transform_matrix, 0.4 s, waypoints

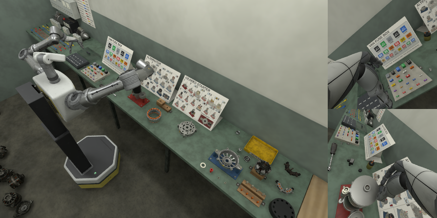R 623 -196 229, 0 1 -100, 59 81 1, 0, tips 18 40 121, 20 61 122, 7 48 68, -11 47 60. L 431 457 306, 0 0 -100, -100 0 0, 104, tips 9 10 133, 25 -112 135, 6 -113 135, -11 -113 131. Base. Camera -165 -1180 1254, 49 43 -76, 68 -74 2
right matrix: -0.808 0.589 0.004 0.623 0.589 0.808 0.006 -0.196 0.000 0.007 -1.000 0.229; gripper: 0.000; thumb: 0.018 0.040 0.121; index: 0.020 0.061 0.122; middle: 0.007 0.048 0.068; ring: -0.011 0.047 0.060
left matrix: 0.001 -1.000 0.004 0.431 -1.000 -0.001 0.000 0.457 0.000 -0.004 -1.000 0.306; gripper: 0.104; thumb: 0.009 0.010 0.133; index: 0.025 -0.112 0.135; middle: 0.006 -0.113 0.135; ring: -0.011 -0.113 0.131
base: 0.000 0.000 0.000

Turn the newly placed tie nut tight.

right matrix: -0.697 0.717 -0.002 0.623 0.717 0.697 0.001 -0.196 0.002 -0.001 -1.000 0.229; thumb: 0.020 0.055 0.116; index: 0.022 0.047 0.115; middle: 0.007 0.048 0.069; ring: -0.011 0.046 0.060
left matrix: 0.001 -1.000 0.003 0.432 -1.000 -0.001 -0.002 0.457 0.002 -0.003 -1.000 0.305
